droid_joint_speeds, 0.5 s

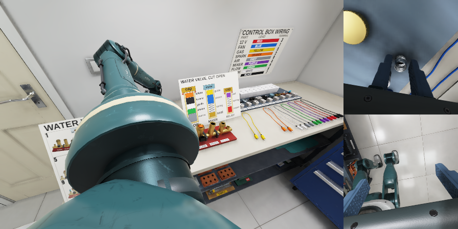R joints -6 124 35 121 -47 93 -136, 308 -280 368, 0 0 -100, 0 -100 0, 110. L joints 30 107 -82 75 -53 49 -116, 171 704 35, 1 -1 -100, 94 33 0, 28. Torso joints 412. Base. Head 71 38. Camera 57 81 533, 26 74 -62, 95 -33 0

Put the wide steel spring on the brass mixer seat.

[0.00, 0.00, 0.00, 0.00, 0.00, 0.00, 0.00, 0.00, 0.00, 0.02, 0.01, 0.02, 0.00, 0.01, 0.01, 0.91, 0.000, 0.000, 0.000, 0.000, 0.00, 0.00]
